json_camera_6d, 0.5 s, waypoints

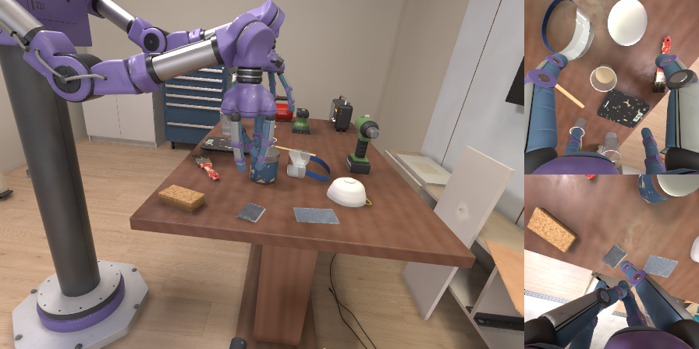R -37 -44 720, -4 92 38, 89 21 -41, 0, tips 0 26 162, 32 5 190, -1 34 190, -32 3 189. L 0 -255 1021, -8 91 40, -37 35 -86, 195, tips 0 110 179, 110 0 179, 0 -110 179, -110 0 179. Camera 1158, 8 -91 -40
{"right": {"position": [-0.037, -0.044, 0.720], "rotation": [0.454, -0.324, 0.830, 0.890, 0.209, -0.405], "gripper": 0.000, "thumb": [0.000, 0.026, 0.162], "index": [0.032, 0.005, 0.190], "middle": [-0.001, 0.034, 0.190], "ring": [-0.032, 0.003, 0.189]}, "left": {"position": [0.000, -0.255, 1.021], "rotation": [0.923, 0.222, -0.313, -0.375, 0.347, -0.860], "gripper": 0.195, "thumb": [0.000, 0.110, 0.179], "index": [0.110, 0.000, 0.179], "middle": [0.000, -0.110, 0.179], "ring": [-0.110, 0.000, 0.179]}}

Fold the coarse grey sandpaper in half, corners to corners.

{"done": true}
